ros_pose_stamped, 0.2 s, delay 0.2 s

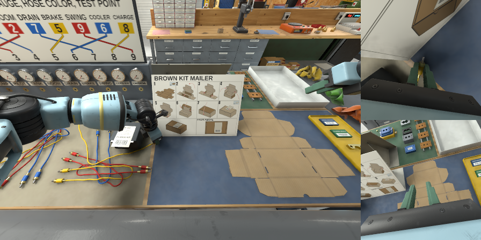R 503 -441 308, 58 0 -82, 0 -100 0, 27. L 501 119 15, 5 -6 -100, -84 -55 0, 14. Base. Head 0 47. Camera 143 0 548, 68 0 -73, 0 -100 0
right_pose: {position: {x: 0.5030, y: -0.4413, z: 0.3082}, orientation: {x: -0.953, y: 0.001, z: -0.302, w: 0.000}}
right_gripper: {position: 0.0270}
left_pose: {position: {x: 0.5015, y: 0.1193, z: 0.0146}, orientation: {x: 0.878, y: -0.476, z: 0.035, w: 0.016}}
left_gripper: {position: 0.0137}
base: {forward: 0.0000, left: 0.0000, turn_left: 0.000}
head: {pan: 0.001, tilt: 0.819}

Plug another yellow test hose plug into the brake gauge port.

right_pose: {position: {x: 0.5029, y: -0.4413, z: 0.3081}, orientation: {x: -0.953, y: 0.001, z: -0.303, w: 0.000}}
left_pose: {position: {x: 0.4763, y: 0.1297, z: 0.0489}, orientation: {x: 0.882, y: -0.469, z: 0.036, w: 0.016}}
left_gripper: {position: 0.0000}
base: {forward: 0.0001, left: 0.0000, turn_left: 0.000}
head: {pan: 0.000, tilt: 0.818}
